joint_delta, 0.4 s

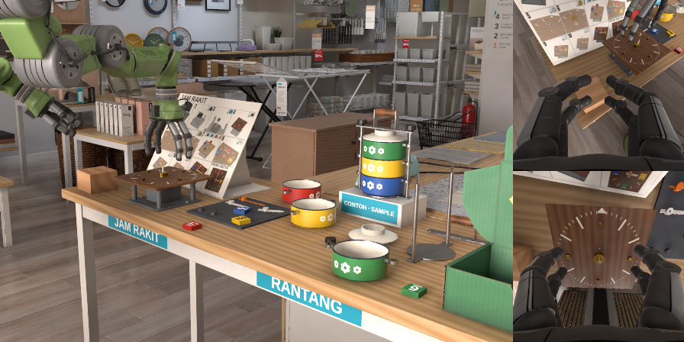R joints -12 33 55 1 34 -108 143, 636 -84 139, 0 0 -100, -12 -99 0, 105, tips 18 -60 148, 18 61 148, -18 61 148, -18 -61 148. L joints 24 -26 73 58 81 -104 55, 559 205 197, 53 -59 -62, -74 -67 0, 21, tips 18 18 147, 18 -18 147, -18 -18 147, -18 18 147. Torso joints 761. Base. Camera -661 -1199 462, 82 52 -22, 54 -84 0

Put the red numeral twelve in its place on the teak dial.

R501474525508497501486521t500488499i500512499m500512499r500488499 L500499500501500500500501t500500499i500500499m500500499r500500500 B500500500
